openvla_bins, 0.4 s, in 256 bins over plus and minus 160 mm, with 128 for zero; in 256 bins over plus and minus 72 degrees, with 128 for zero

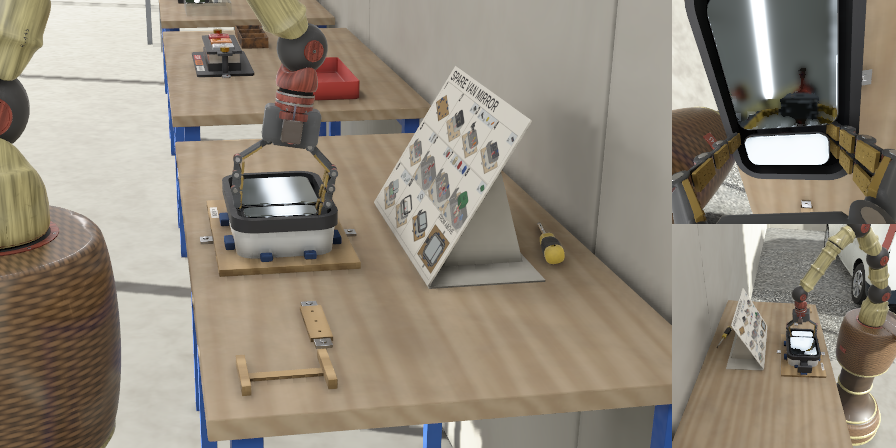R -96 -19 1824, -15 96 23, 99 12 12, 131. Base. Camera 658, 1 -94 -33

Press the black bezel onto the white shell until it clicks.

127 134 130 128 128 128 253 128 128 128
